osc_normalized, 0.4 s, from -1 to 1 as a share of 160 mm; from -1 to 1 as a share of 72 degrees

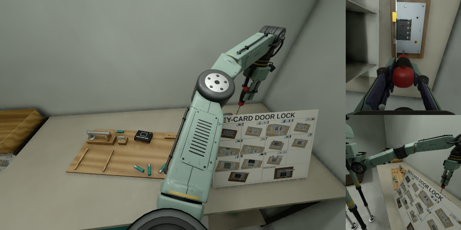R 753 -418 997, 0 0 -100, 99 12 0, 30. Base. Camera 240 -9 1355, 74 -8 -66, -10 -99 0

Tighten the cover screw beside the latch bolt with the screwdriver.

[0.007, -0.014, -0.064, 0.001, 0.000, -0.014, 0.65, 0.000, 0.000, 0.000]
